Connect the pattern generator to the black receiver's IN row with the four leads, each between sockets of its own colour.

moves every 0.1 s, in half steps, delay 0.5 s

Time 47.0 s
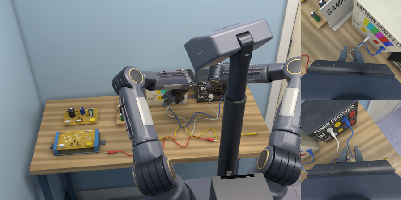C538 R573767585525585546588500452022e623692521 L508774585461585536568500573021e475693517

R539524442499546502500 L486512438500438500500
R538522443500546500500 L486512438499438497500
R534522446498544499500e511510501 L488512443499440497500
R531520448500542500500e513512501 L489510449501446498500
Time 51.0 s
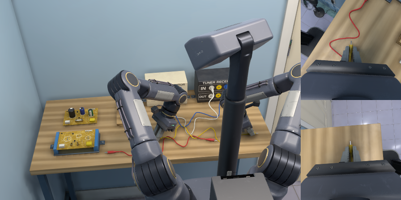C538 R602792553551586504508500400012e630698521 L494792546457586474449500586011e470698518

hold
hold
R500508500500500500500
hold
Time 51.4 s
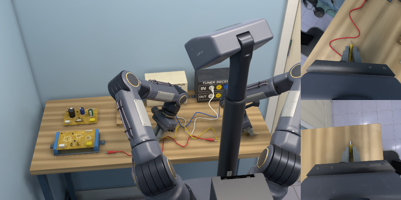C538 R602792553552586504508500400011e630698522 L494793546457586474449500586012e470699519

hold
hold
hold
R500492500501498503500 L498490499500504500500
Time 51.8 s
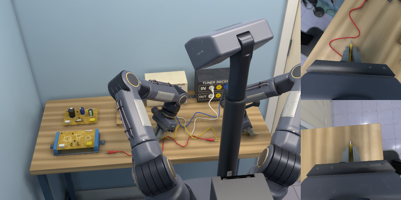C538 R602792553551586504508500400011e631699522 L494793546457586474449500586011e470699519

R500474500501494503500 L498476504500510500500
R499452502500480500500 L500460512500526500500
R493440508501468498500 L500454521500542500500
R488442521501460498500 L502460533500554500500
R482450533500456500500e505478482 L505470544500558500500
R473460545500454500500e505492491 L508478552500560500500
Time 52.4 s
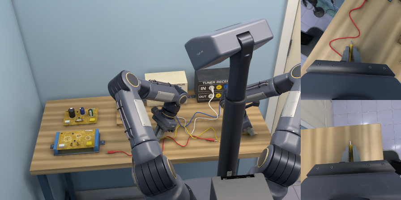C538 R602792553551586504508500400011e630699521 L494793546456586474449500586011e470698519

R469470552500454500500 L507484554500560500500
R466478554500454500500 L509488555503560499500
R464482553502454501500 L509490555503560499500e489500496
R464484553502454501500 L511490554500560500500e485504499
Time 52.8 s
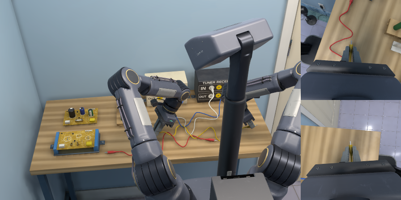C538 R601781555549586514528500404011e631691516 L494784551451586487474500597011e471693516

R464482553502454501500 L511490554500560500500e484504496
R464482553502456501500 L511490554501558498500
R462482552501454498500 L511490554501560498500
R462482552501454498500 L511490554500560500500
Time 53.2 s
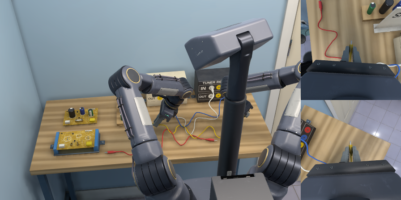C538 R595775566542586529558499419011e631689515 L496781562450586509518500598011e472691515

R463482550502454501500 L512490552502560501500
R465484551502454501500e509524512 L512494552503560499500
R467490552502454501500 L511500550501558498500e466522500
R473502554500456500500 L511510547500558500500e467532502
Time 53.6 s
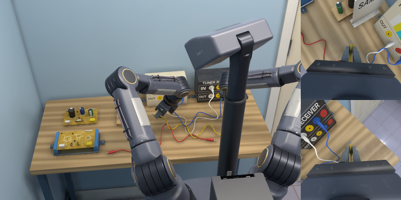C538 R587771578530586542582500442011e631691516 L498779574459586529558500582011e468691514

R481510547500460500500 L507514541500554500500
R488514534502468501500 L504514530500544500500
R492512523502478501500 L503510520501530498500
R497510514502488501500 L503510511501516498500
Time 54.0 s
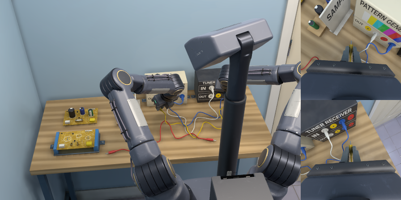C538 R579768589514586550596500473011e632693517 L501777586475586544587500549011e464692512

R498506508 L501506507
R500504504 L500502504
hold
hold
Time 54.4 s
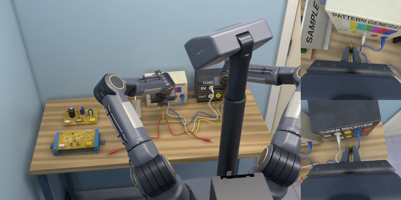C538 R575770599500586551600500501011e633700520 L502780595493586550599500513011e458698512

hold
R499498511 L499500511
R497498521 L497500521
R497500521 L498500524
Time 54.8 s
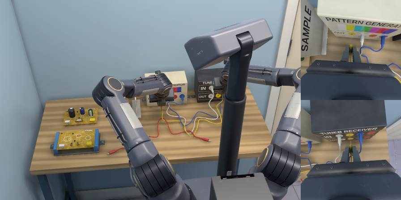C538 R574772602496585552600500506011e634702521 L503782597497586550600500506011e456700513

R500500516 L499498518
R499498513 L499496513
R499498513 L499498511
R499498513 L499498515
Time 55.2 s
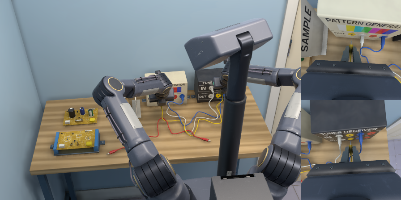C538 R574772603497585552600500506011e633703522 L503782598497586550600500506011e457701514

R499498518 L499498518
R499498522 L499498522
R499498522 L499498522
R498498524 L498498524
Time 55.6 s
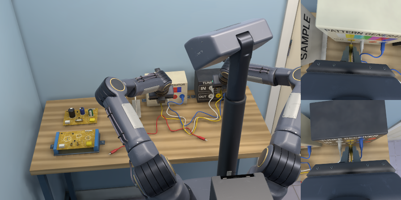C538 R574772607497585552600500506011e631704524 L502782603497586550600500506011e458703516

R499498518 L499498522504500500500
R499498518
hold
hold
